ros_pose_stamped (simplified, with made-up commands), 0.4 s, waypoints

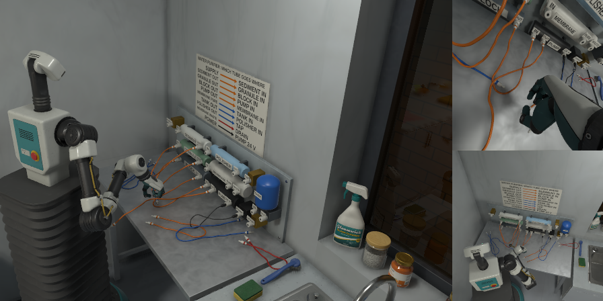R 269 -321 906, -8 14 -99, 72 -68 -16, 6, tips 18 32 107, 18 62 108, 7 44 74, -10 40 66, -21 39 60. Base. Camera -1018 -1369 1970, 80 41 -44, 48 -88 5
pose: {position: {x: 0.2691, y: -0.3210, z: 0.9057}, orientation: {x: -0.916, y: -0.393, z: 0.009, w: 0.082}}
gripper: {position: 0.0060}
thumb: {thumb_x: 0.0177, thumb_y: 0.0318, thumb_z: 0.1066}
index: {index_x: 0.0180, index_y: 0.0619, index_z: 0.1078}
middle: {middle_x: 0.0065, middle_y: 0.0435, middle_z: 0.0740}
ring: {ring_x: -0.0099, ring_y: 0.0404, ring_z: 0.0655}
little: {little_x: -0.0214, little_y: 0.0388, little_z: 0.0597}
base: {forward: 0.0000, left: 0.0000, turn_left: 0.000}

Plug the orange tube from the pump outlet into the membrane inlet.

pose: {position: {x: 0.2238, y: -0.3148, z: 0.8833}, orientation: {x: -0.805, y: -0.564, z: 0.141, w: 0.123}}
gripper: {position: 0.0063}
thumb: {thumb_x: 0.0181, thumb_y: 0.0318, thumb_z: 0.1069}
index: {index_x: 0.0177, index_y: 0.0617, index_z: 0.1082}
middle: {middle_x: 0.0058, middle_y: 0.0433, middle_z: 0.0748}
ring: {ring_x: -0.0099, ring_y: 0.0404, ring_z: 0.0653}
little: {little_x: -0.0212, little_y: 0.0388, little_z: 0.0598}
